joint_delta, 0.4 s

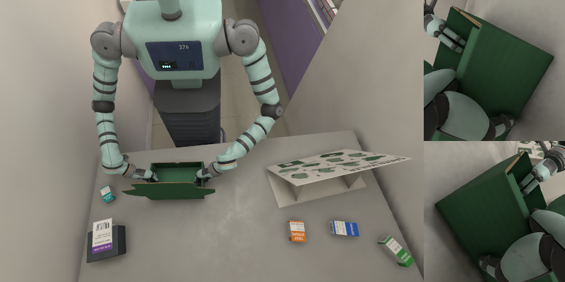R joints 16 31 -22 88 92 -72 -66, 435 -166 824, 32 12 -94, -4 99 11, 3, tips 16 37 102, 21 52 105, 4 53 105. L joints 28 33 -46 91 75 -54 -45, 434 76 822, 34 -3 -94, 2 100 -3, 3, tips 20 -33 103, 17 -49 104, 3 -49 104. Torso joints 340. Base. Camera 648 152 1713, -43 -4 -90, -1 100 -4

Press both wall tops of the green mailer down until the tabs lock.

R498490503474498512463497t501524486i496478489m500489494 L489493502473513536440497t498473485i500515493m501508496 B500500500
